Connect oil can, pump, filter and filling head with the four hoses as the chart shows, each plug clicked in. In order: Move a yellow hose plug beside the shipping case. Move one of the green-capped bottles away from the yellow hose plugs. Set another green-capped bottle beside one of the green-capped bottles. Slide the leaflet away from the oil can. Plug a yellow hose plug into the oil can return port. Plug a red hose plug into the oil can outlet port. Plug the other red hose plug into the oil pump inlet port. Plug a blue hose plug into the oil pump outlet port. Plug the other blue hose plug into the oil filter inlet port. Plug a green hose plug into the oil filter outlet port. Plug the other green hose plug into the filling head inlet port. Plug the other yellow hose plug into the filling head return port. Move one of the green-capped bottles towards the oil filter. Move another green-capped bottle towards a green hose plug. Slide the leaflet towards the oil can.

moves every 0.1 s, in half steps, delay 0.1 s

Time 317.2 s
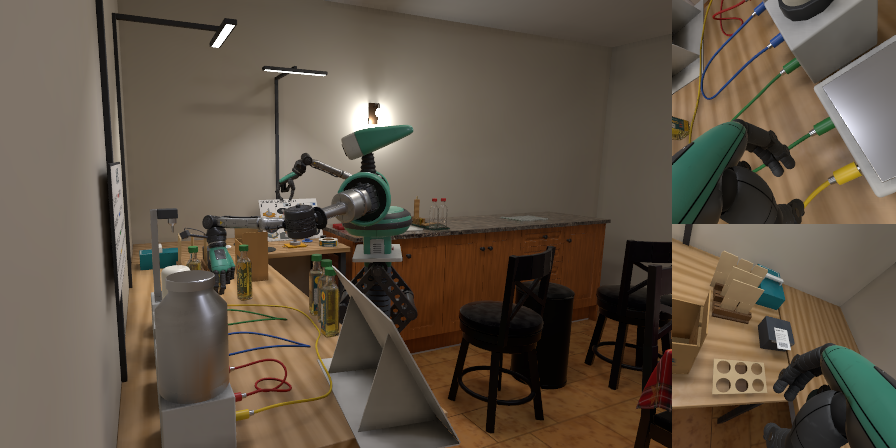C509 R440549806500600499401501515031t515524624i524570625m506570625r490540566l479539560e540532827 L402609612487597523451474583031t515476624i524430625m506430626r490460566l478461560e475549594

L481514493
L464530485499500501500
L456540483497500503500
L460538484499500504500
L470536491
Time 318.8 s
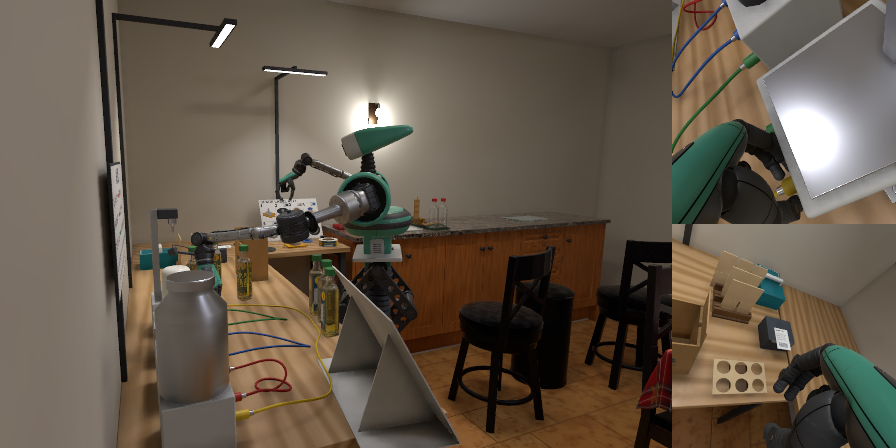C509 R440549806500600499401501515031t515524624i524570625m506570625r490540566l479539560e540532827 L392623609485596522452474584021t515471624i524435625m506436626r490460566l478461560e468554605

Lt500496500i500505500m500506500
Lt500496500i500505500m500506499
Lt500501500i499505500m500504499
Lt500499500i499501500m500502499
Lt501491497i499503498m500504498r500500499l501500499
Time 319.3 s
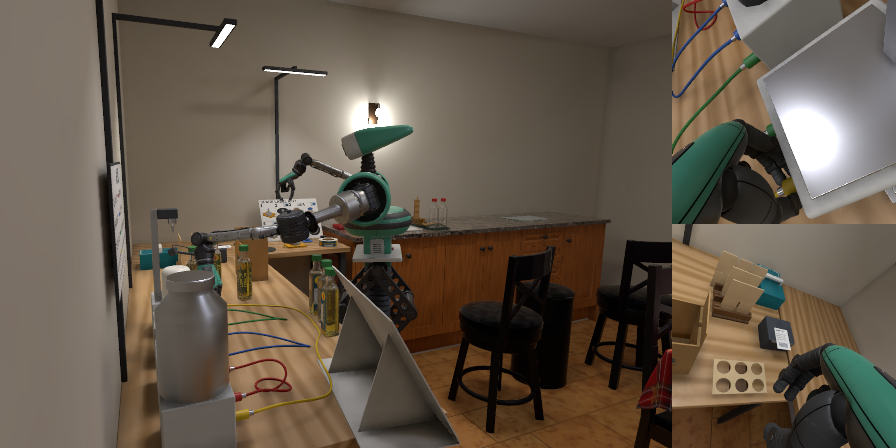C509 R440549806500600499401501514031t515524624i524570625m506570625r490540566l479539560e540532827 L392623609485597522452474584015t515471625i524441626m506441626r490460566l478461560e468554605

Lt502482495i499506498m499507497r500500497l501500497
Lt502478493i499509497m499509496
Lt502480493r500500497
L503498500500500497500t501484495r500500497l501499497
L504498501503498494500t501487496i498507497m500507497
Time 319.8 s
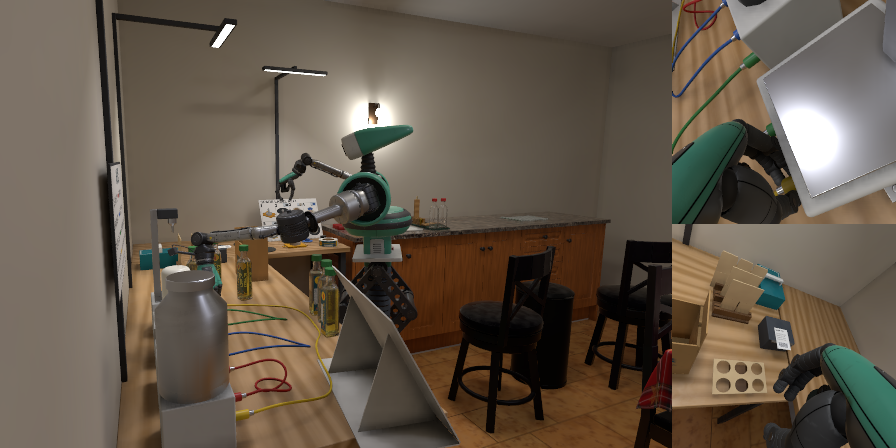C509 R440549806500600499401501515031t515524624i524570625m506570625r490540566l479539560e540532827 L392623609486597522452474584011t515467624i524440625m506442625r490460562l479461557e468554605

L504498501r500500497
Lr500499497l500500498
Lt501484495i499508498m500508497l500500498
L503498500t501482494i499509497r500499497l500500498
Lt501481493i498510497m500509496l500499498
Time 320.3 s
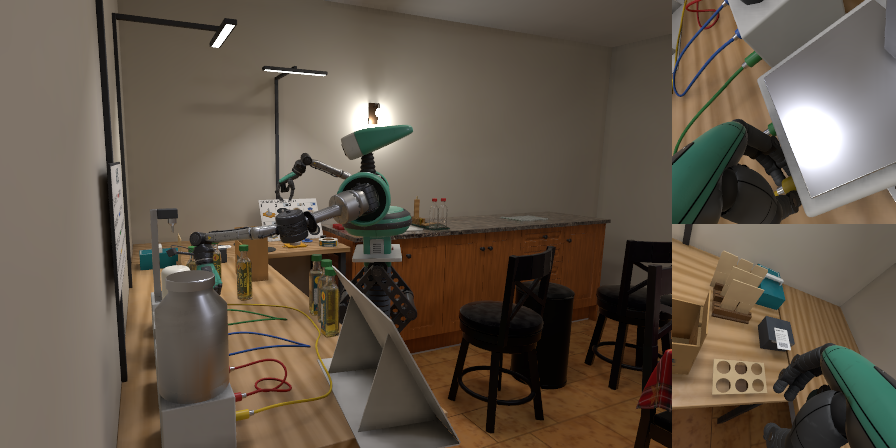C509 R440549806500600499401501515031t515524624i524570625m506570625r490540566l479539560e540532827 L392623609488597523451474583011t515467624i524440625m506442626r490459558l479460553e468554606

L499498499501498499500t502472488i497515494m499514493r500499499
L493498499500492497500t503466484i496517493m499517491r500499499
L487496499500490497500t503469486i497516494m498515492l500499499
L484496499500492500500t503474490i498513495m498513494r499499499
L482494499501494501500t503471487i498515494m496515492r499499499
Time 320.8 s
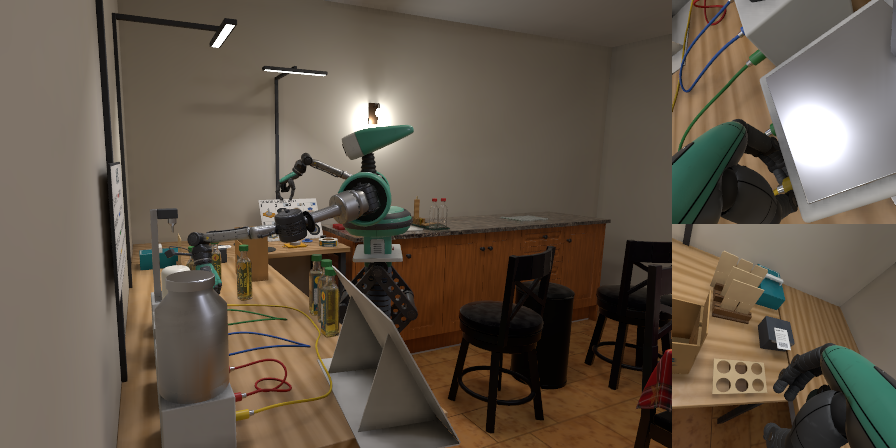C509 R440549806500600499401500514031t515524624i524570625m506570625r490540566l479539560e540532827 L391623609489597523446475580010t514466624i523441625m506442626r490458556l478459551e465554610

L483496498t505467485i497518493m499518491
L480496498t506466484m499520490r500499499
L480500498
L483502498t508466484i498519492m504519490
L483504498i498520492
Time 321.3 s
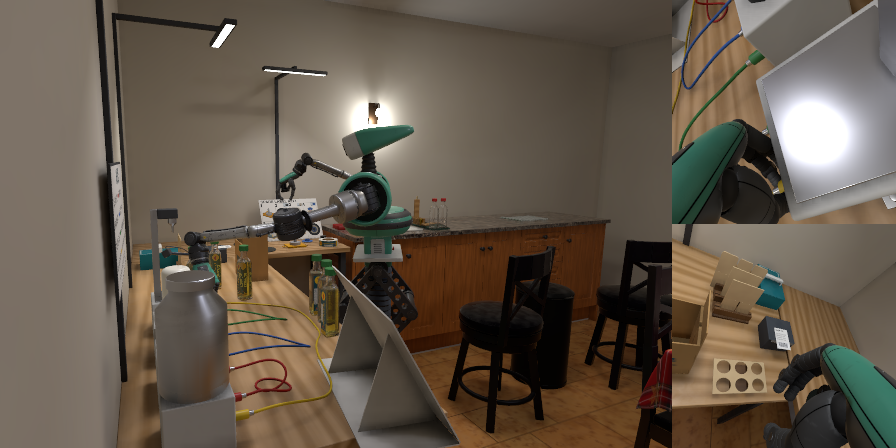C509 R441549806500600499401500514031t515524624i524570625m506570625r490540566l479539560e540532827 L390622609489597523444475579009t511464623i523439626m503440627r490457556l478458551e463554614

L482502496
L481496493
L481494491500504503500
L484496490499506504500
L487500493499506504500m500523488
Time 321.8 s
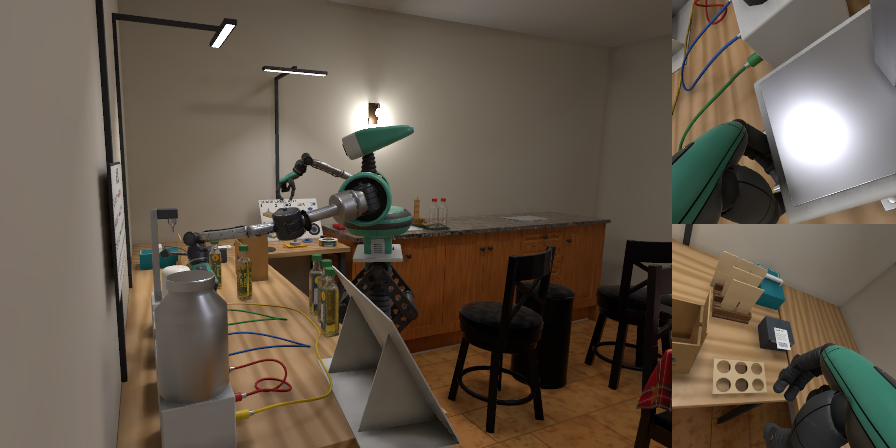C509 R440549806500600499401500515031t515524624i524570625m506570625r490540566l479539560e540532827 L389622609489597523445475580009t511463623i523439626m505439627r490457556l478458551e463554614

L487504493
L486504495
hold
hold
L483502495
L479500493
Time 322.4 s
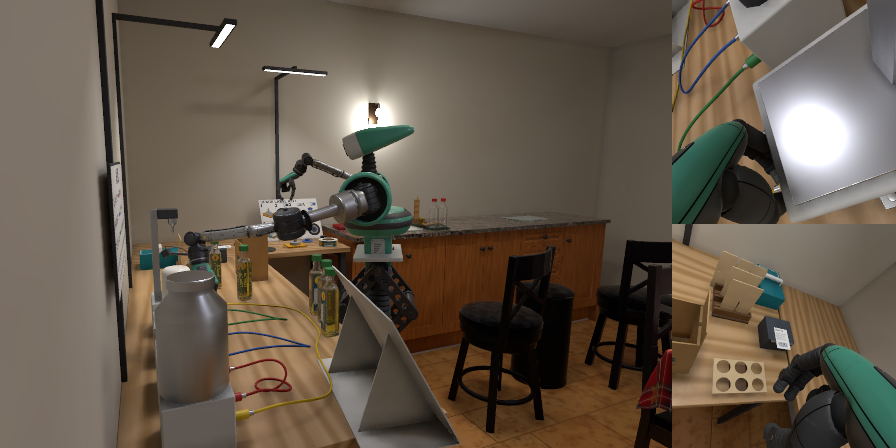C509 R441549806500600499401500514031t515524624i524570625m506570625r490540566l479539560e540532827 L389622608489597523446475580009t511463623i523439626m505439627r490457556l478458551e463554614

L474502495499498504500
L473502496500496503500
L473500496
L473496494
L476498491499506507500
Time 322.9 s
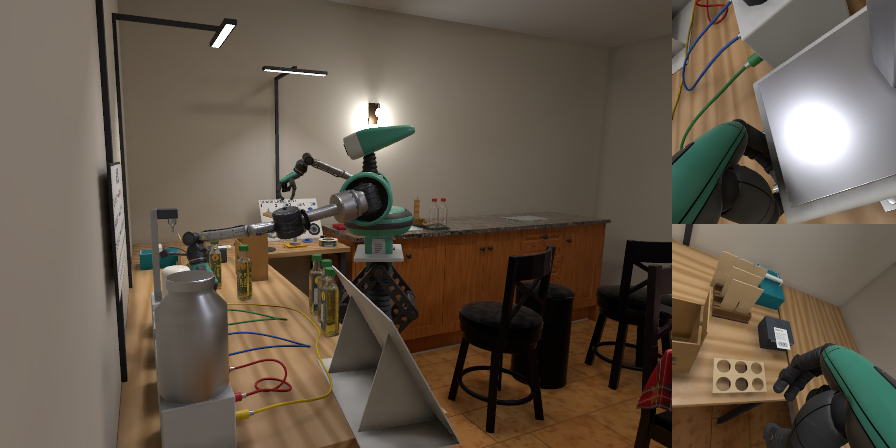C509 R441548806500600499401500514031t515524624i524570625m506570625r490540566l479539560e540532827 L389622608490597523443475579009t510463623i523439626m505438627r490457556l478458551e461554618

L477500486497510509500
L477502486
L476506488
hold
hold
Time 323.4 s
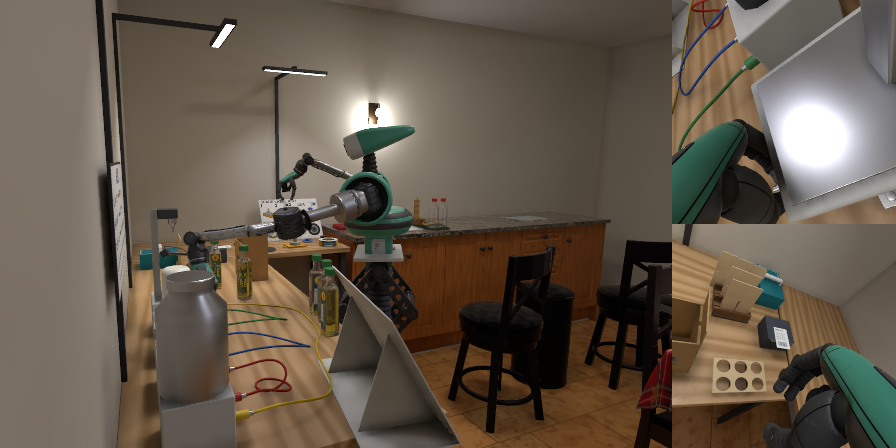C509 R441548807500600499401500515031t515524624i524570625m506570625r490540566l479539560e540532827 L389622608490597523447475581010t510463623i523439626m504438627r490457556l478458551e462554616

L489502495e508492477
L501500501t507475489i498516494m501518491
L503500500t502491497i499506498m500506497
Lt498500500i499500500m499499500
Lt498500500i499498500m499498501
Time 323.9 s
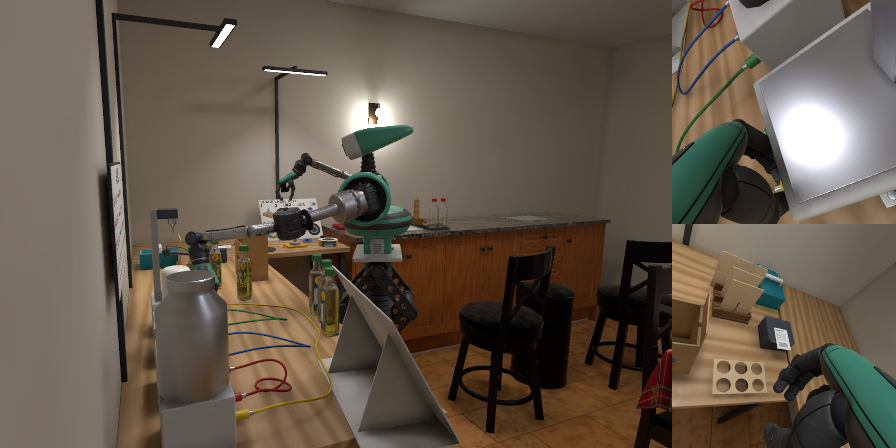C509 R439549806500600499401501515031t515524624i524570625m506570625r490540566l479539560e539532826 L390622609489597523447475581011t512465623i523439626m505439627r490457556l478458551e465553610

Lt499501500i500498500m500497501
Lt499501499i500498500m500497500
Lt500505500i500495500m500494499r500501501l500501501
Lt502511500i500492499m501492498r500501502
Lt504509501i501494499m501495498r500500505l501502505
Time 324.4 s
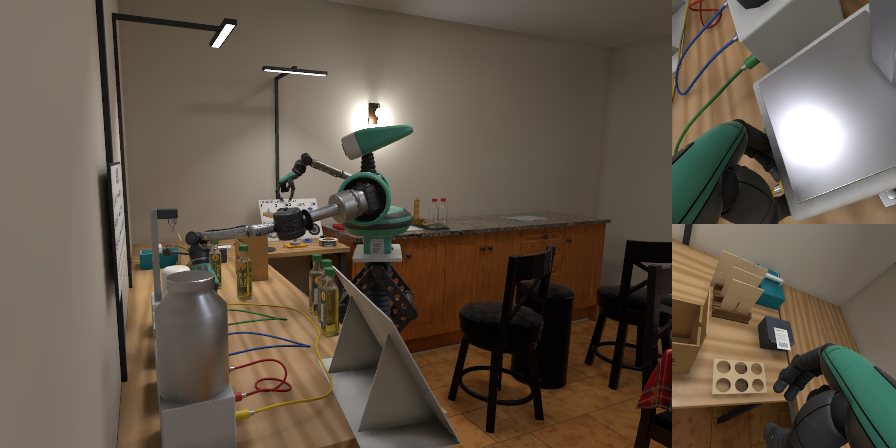C509 R440549806500600499401501515031t515524624i524570625m506570625r490540566l479539560e540532827 L389622608488597523448474581023t511470624i523433626m505432627r490458556l478459552e465553610

Lm501498499r500501504l501501504
Li501500500r500501507
Lt501501500m501501500l501502503
L501498499t501500500r500501505l501501503
L507482498r500500502
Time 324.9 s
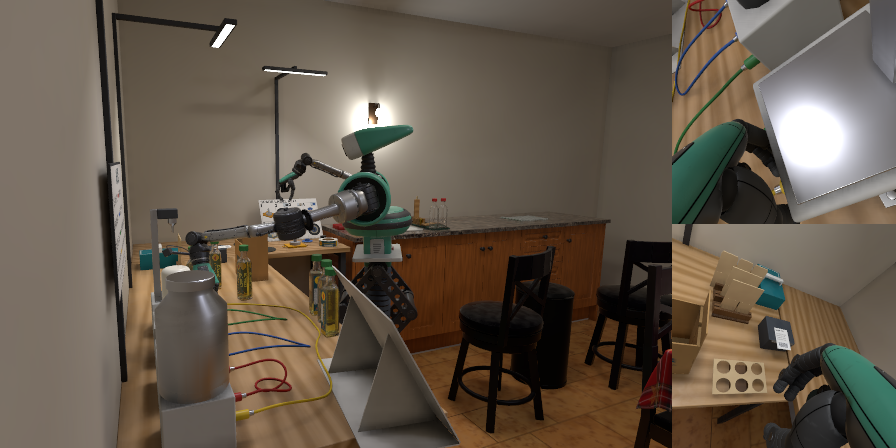C509 R440549806500600499401501515031t515524624i524570625m506570625r490540566l479539560e540532827 L390622608488597523448474581031t514476624i524430626m506430626r490460564l479461557e465553610

L516466498r500500501
L527454504l500500501
L537452510
L543454519
L543458522
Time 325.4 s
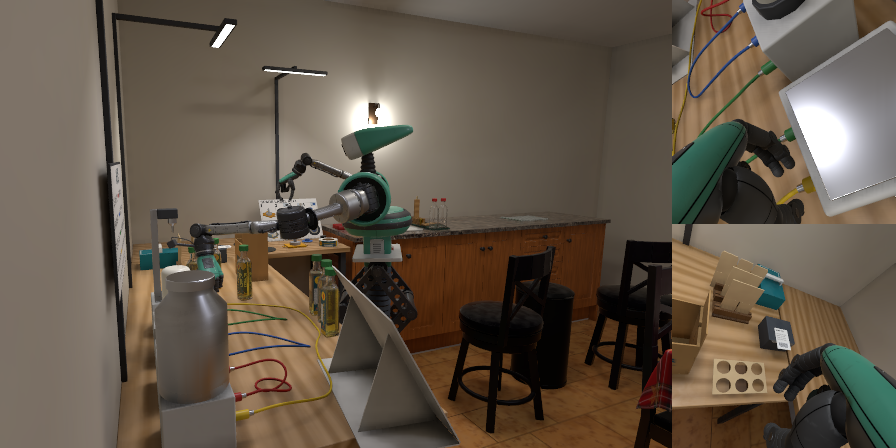C509 R440549806500600499401501514031t515524624i524570625m506570625r490540566l479539560e540532827 L396613609487597522448474581031t515476624i524430626m506430626r490460566l479462559e471550600

L529474516l500499501
hold
hold
L500500500
hold
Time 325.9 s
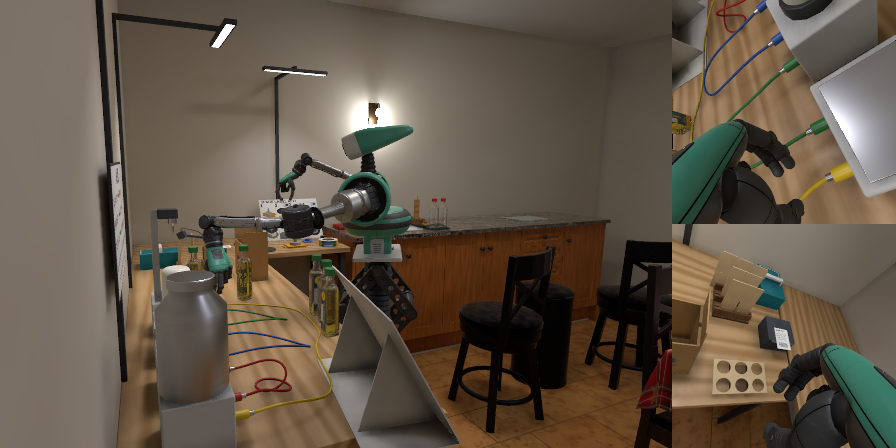C509 R440549806500600499401501515031t515524624i524570625m506570625r490540566l479539560e540532827 L400609612488597522448475581031t515476624i524430626m506430626r490460566l479461560e473549597

L504492507500510500500t500506500i500495500m500494500
L510484521500524503500t500511500i500489500m500489500
L515476531499534504500t500511500m500489500
L518474536499538504500
L518474536499540504500
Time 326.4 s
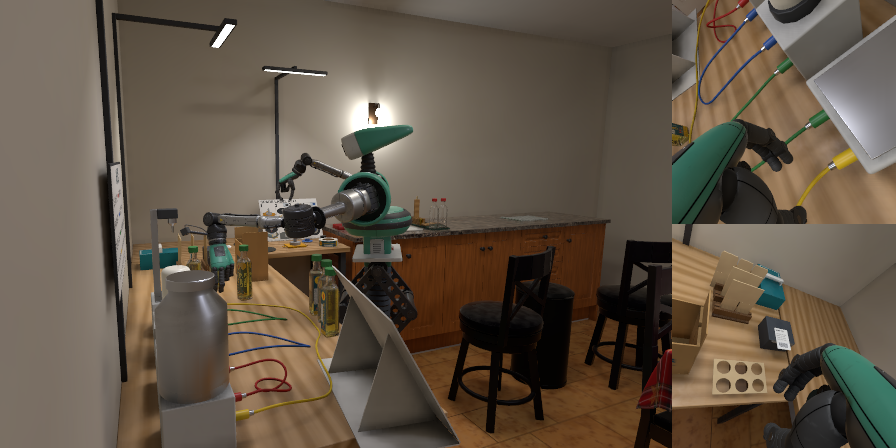C509 R440549806500600499401501514031t515524624i524570625m506570625r490540566l479539560e540532827 L403605617491597524466474591052t515487624i524420626m506419626r490460566l479461560e475548594

L518476536499540504500
L516476535500540503500e511482486
L517476538500540503500e508482488
L518476539500540503500
L519476541499540501500
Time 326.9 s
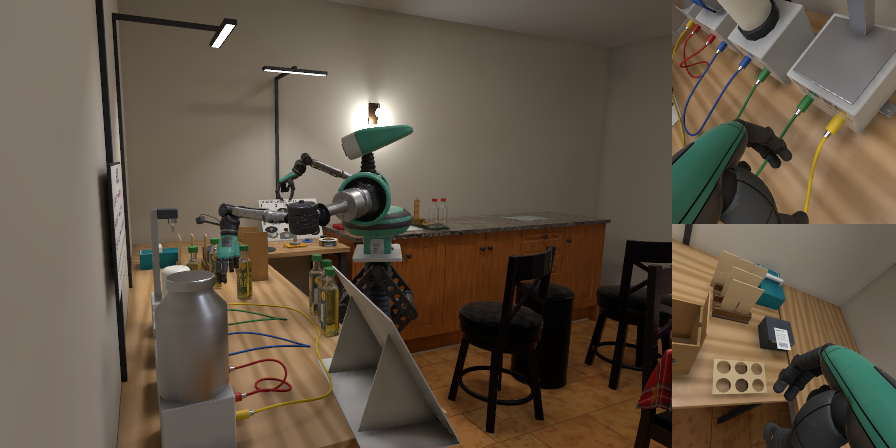C509 R440549806500600499401501514031t515524624i524570625m506570625r490540566l479539560e540532827 L407599626496597526497474597054t515488624i524419626m506418626r490460566l479461560e478545590

L517474541499538501500
L517474541500538503500
L515474542500540503500
L517474543499540501500
L515472545499540501500
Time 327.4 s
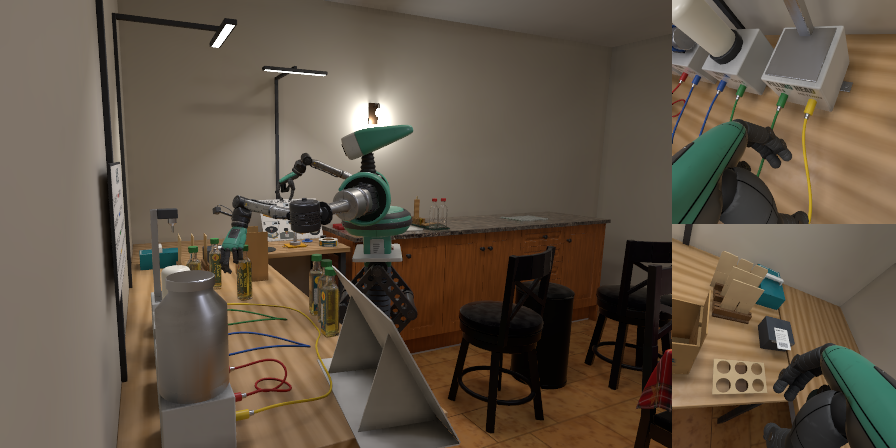C509 R440549806500600499401501514031t515524624i524570625m506570625r490540566l479539560e540532827 L412592638503597525534476591054t515488624i524419626m506418626r490460566l479461560e479543589

L517470546499538501500
L517468546499538504500
L517468549499540504500
L515466548500540503500
L514464549500538503500
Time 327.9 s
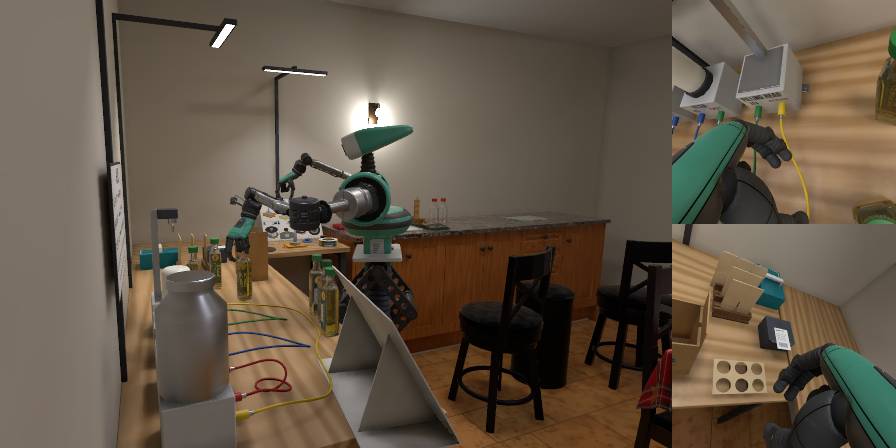C509 R440549806500600499401501515031t515524624i524570625m506570625r490540566l479539560e540532827 L416585648508597521561478576054t515488624i524419626m506418626r490460566l479461560e478541590

L511470538500528503500
L506486520499514501500
L502496504500504500500
hold
hold
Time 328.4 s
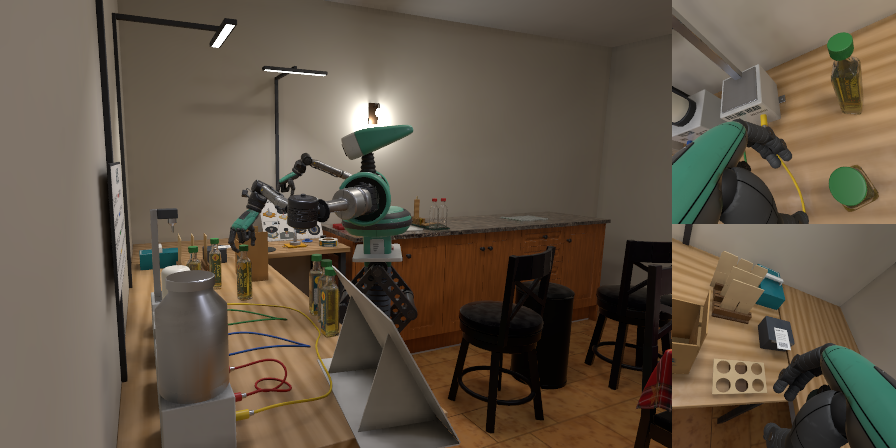C509 R440549806500600499401501514031t515524624i524570625m506570625r490540566l479539560e540532827 L418581654510598519573480565054t515488624i524419626m506418626r490460566l479461560e477541590

hold
B499503502
B497508505
B494515508
B491520511
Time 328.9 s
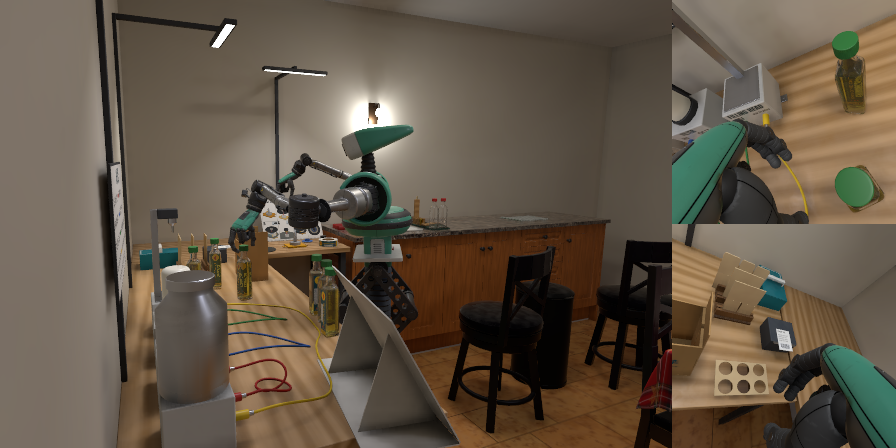C509 R439549803501600499401501513031t515524624i524570625m506570625r490540566l479539560e539532823 L419581651510598519572480566054t515488624i524419626m506418626r490460566l479461560e479541587

B488526515
B486532518
B485537521
B483540523
B481544526
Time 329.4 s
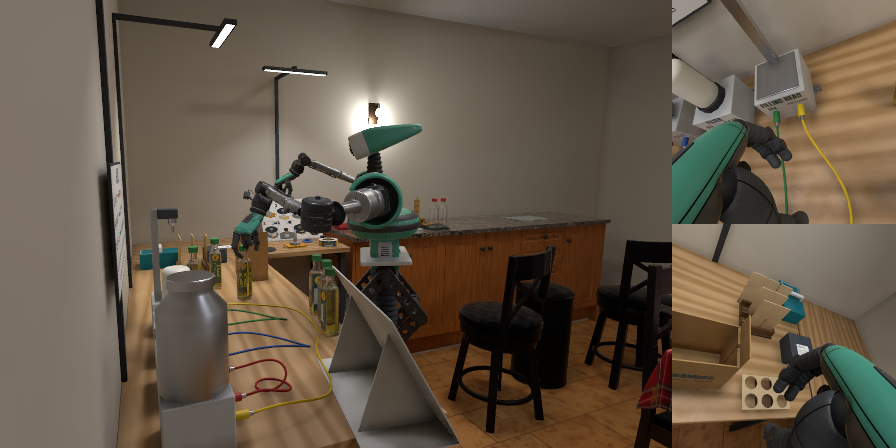C509 R438549778501600499400501507031t515524624i524570625m506570625r490540566l479539560e536532806 L428581625509598520568479571054t515488624i524419626m506418626r490460566l479461560e492541566

B479548527
B478550529
B477551529
B477552530
B477552530
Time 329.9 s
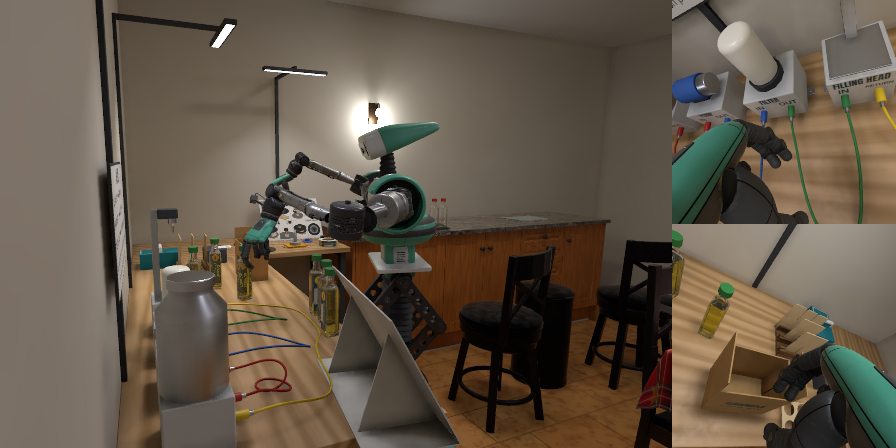C509 R440549741501600499400501497031t515524624i524570625m506570625r490540566l479539560e534532779 L445581588507598521560479577054t515488624i524419626m506418626r490460566l479461560e515541536

B477551530
B478550529
B479548527
B480545526
B482541524
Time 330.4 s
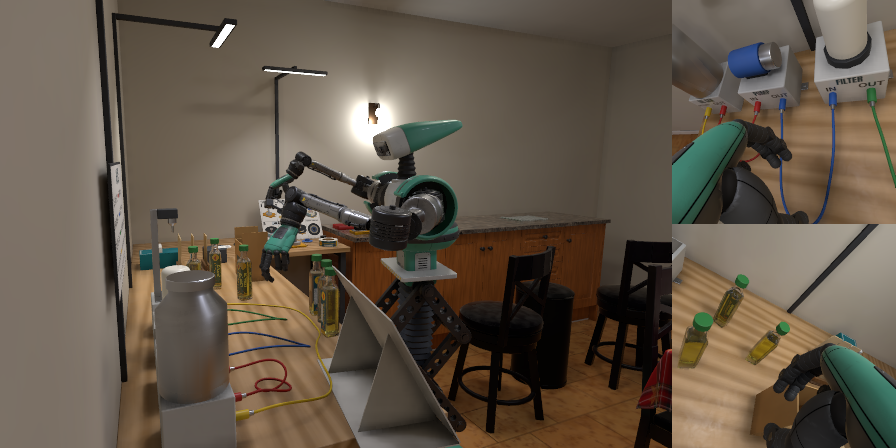C509 R445549705501600500401501487031t515524624i524570625m506570625r490540566l479539560e535532753 L465581553505598522552479583054t515488624i524419626m506418626r490460566l479461560e540541508

B484537521
B486532518
B488527515
B491521512
B494516509
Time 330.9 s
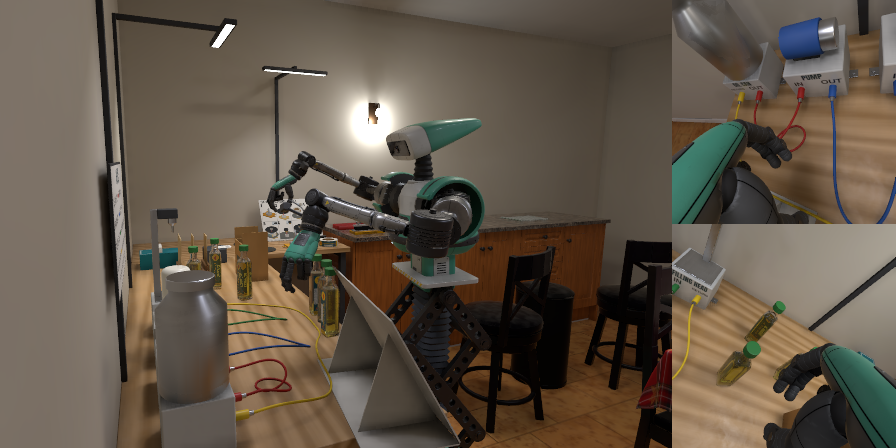C509 R450548683501600500402500481031t515524624i524570625m506570625r490540566l479539560e537532736 L480581533503598522547479586054t515488624i524419626m506418626r490460566l479461560e557541493

B496509506
hold
hold
hold
hold
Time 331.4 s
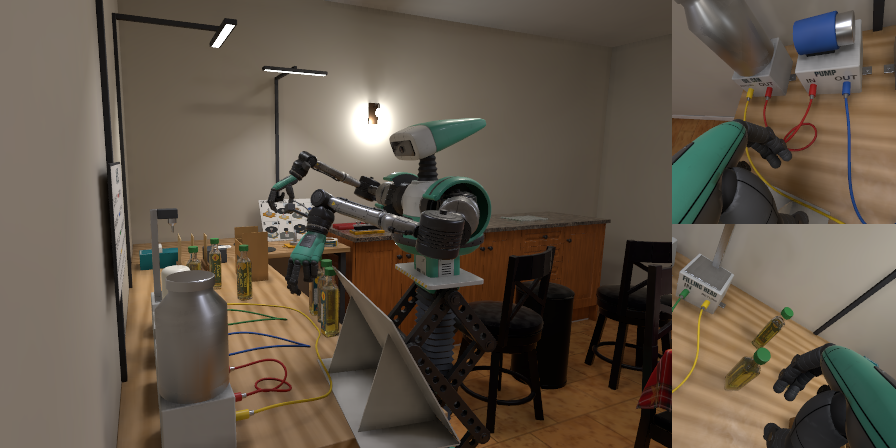C509 R450549680501600499402501480031t515524624i524570625m506570625r490540566l479539560e537532734 L482581530503598522546479586054t515488624i524419626m506418626r490460566l479461560e560541490

hold
hold
hold
hold
L504492542496514499500
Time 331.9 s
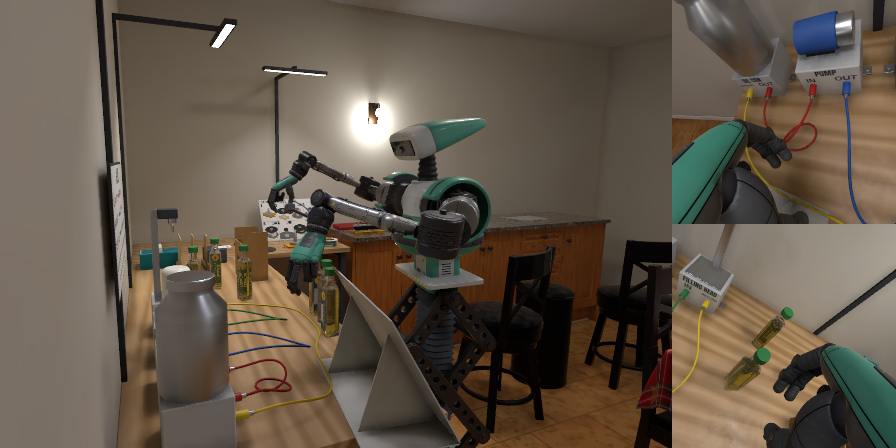C509 R450549680501600499402501480031t515524624i524570625m506570625r490540566l479539560e537532734 L482581530503598522546479586054t515488624i524419626m506418626r490460566l479461560e560541490

L506486583492530500500
L508482607490538502500
L511482607490538502500
L513482606492538503500e447490532
L514482604492538503500e446488537
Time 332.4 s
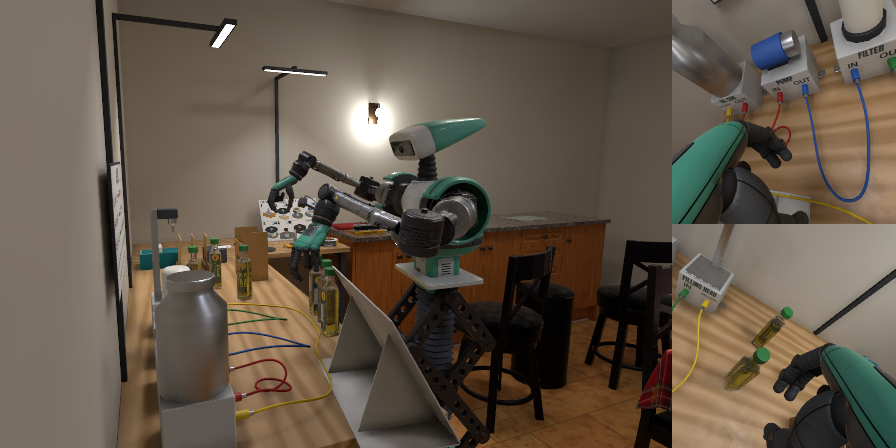C509 R450549680501600499402501480031t515524624i524570625m506570625r490540566l479539560e537532734 L484577554507599512570486570054t515488624i524419626m506418626r490460566l479461560e548540497

L517482604493538504500e449484537
L520482604494538506500e451470539
L520484601494538506500e454468539
L520484601494538506500e453476546
L522488601496538504500e453486552
